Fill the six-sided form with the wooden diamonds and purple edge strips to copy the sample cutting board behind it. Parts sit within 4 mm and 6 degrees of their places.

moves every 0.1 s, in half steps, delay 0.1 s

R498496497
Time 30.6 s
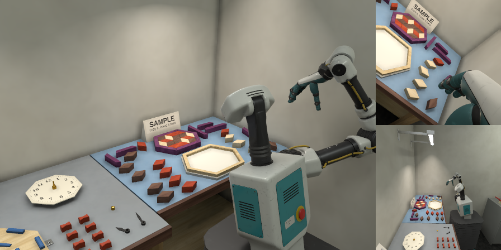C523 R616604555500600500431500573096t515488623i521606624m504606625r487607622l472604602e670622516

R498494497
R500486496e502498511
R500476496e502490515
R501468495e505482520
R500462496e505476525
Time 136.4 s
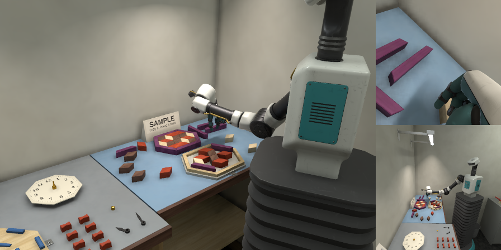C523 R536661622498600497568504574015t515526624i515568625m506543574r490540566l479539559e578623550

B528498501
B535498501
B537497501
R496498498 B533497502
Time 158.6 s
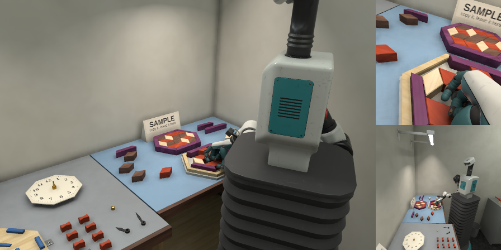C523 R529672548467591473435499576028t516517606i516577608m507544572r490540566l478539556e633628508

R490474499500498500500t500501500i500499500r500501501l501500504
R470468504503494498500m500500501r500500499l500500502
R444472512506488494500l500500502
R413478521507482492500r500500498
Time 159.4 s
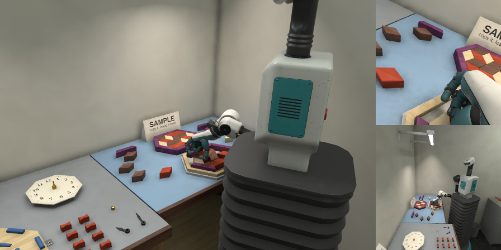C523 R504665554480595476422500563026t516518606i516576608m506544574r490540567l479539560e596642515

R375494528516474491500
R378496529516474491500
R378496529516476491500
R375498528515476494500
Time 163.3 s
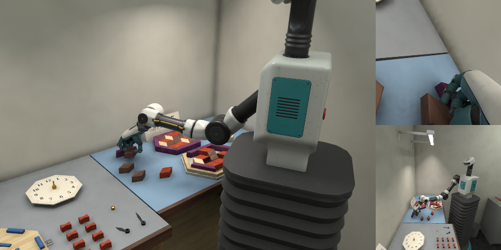C523 R440669572500600500402500521019t517523607i517569608m507544568r490540561l479540555e533622529

R529452497500496500500
R556466497500492500500m500500497r500501497l500501498
R586474496500486500500
R613482495499482498500
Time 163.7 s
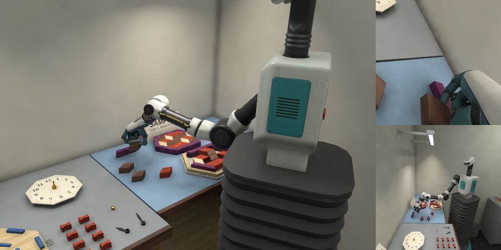C523 R450661572499600500401499516018t517523607i517569608m507544565r490541558l479541553e541628529

R626488494499482498500m500501498r499501499l500501498
R630492494499480498500
R630496494499480498500
R631498495499480498500r500501499
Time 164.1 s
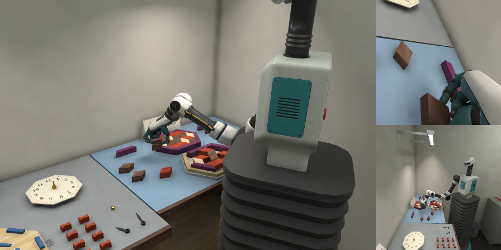C523 R476660571500600500400500503019t517523607i517569608m507545563r490541557l478542551e565637534

R631502495500480500500
R626506494499480498500
R619508493499482498500
R595510493497484499500
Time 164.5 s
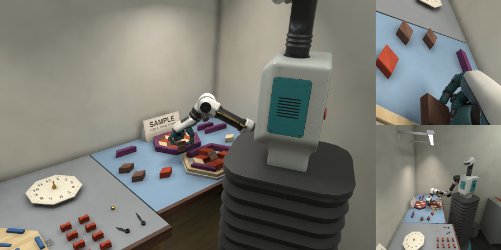C523 R502661570500600501401500489019t517523607i517569608m507545563r490542556l478542551e598633548

R569514495497488499500
R539514496
R515510498
R501504497
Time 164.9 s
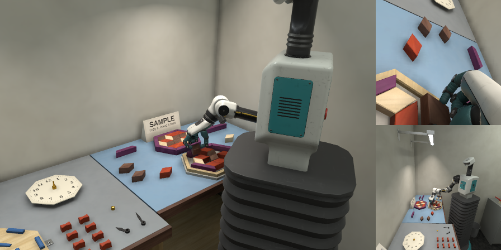C523 R512664569500600500401500484019t517523607i517569608m507545563r490542556l478542551e612624556

hold
hold
hold
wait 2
R496498500
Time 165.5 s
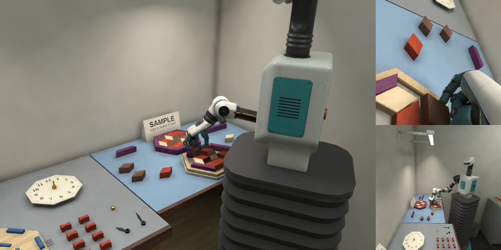C523 R512664569500600500401500484019t517523607i517569608m507545563r490542556l478542551e612625556

hold
hold
hold
R499500498
R499500498499500498500
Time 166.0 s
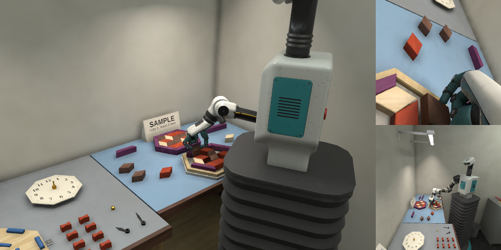C523 R512664569500600500401500484019t517523607i517569608m507545563r490542556l478542551e612625556

R499504498
R497506499499500498500
R497508499
R497508499
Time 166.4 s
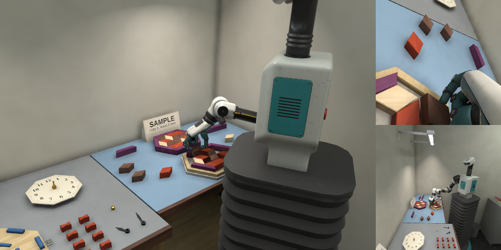C523 R512666570501600499401501484019t517523607i517569608m507545563r490542556l478542551e611626555

R499508498
R499508498500498500500
R498508497
R496508498500498500500
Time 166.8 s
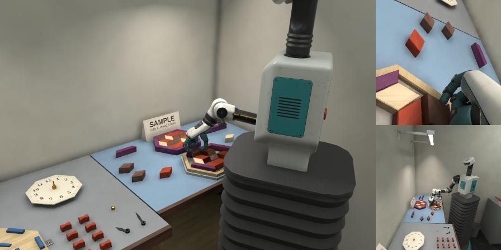C523 R512668570501600499401501483019t517523607i517569608m507545563r490542556l478542551e610627553

R497508499
R499508498
R499508498
R499510498
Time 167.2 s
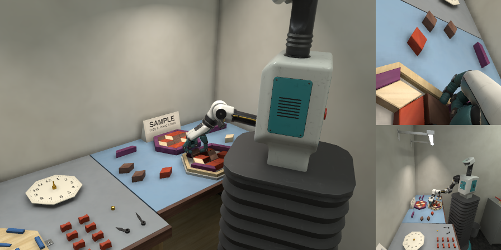C523 R512670570501600499402501483019t517523607i517569608m507545563r490542556l478542551e610628552

R499508498
R499504498
R499502498t500503499i500496499
Rt499500500i500499500
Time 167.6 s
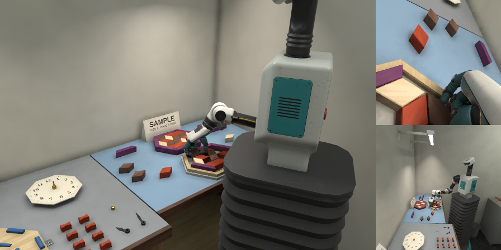C523 R512672570501600499402501483019t517523607i517569608m507545563r490542556l478542551e610628551

R499500498t500498500i500502500
Rt500495501i500504500
Rt499493500i500507499m500499503r500499502l500499501
Rt499495500i499506499m500500506r500497503l501498505
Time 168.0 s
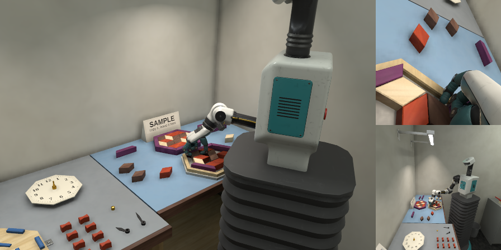C523 R512672570501600499402501483024t516520607i517572608m507545563r490542556l478542551e610629551

Rt500499499m500498507r500499506l500499504
Ri499501500m500500506r500499504l501498504
R499492498m500500505r500500503l500499505
R499482498i500499500r500500502
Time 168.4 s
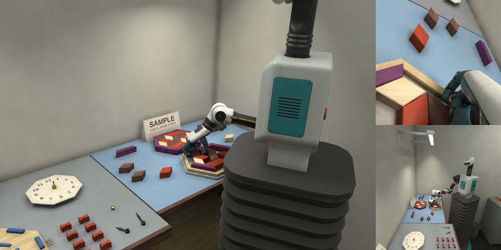C523 R512672570501600499402501483028t516517607i516577607m507543571r490540562l479539555e610628551

R488472500498504501500m500500503r500500502
R467468503496512500500r500500502
R438470508490522499500t501505500i501495500r500500503
R407478515486534499500
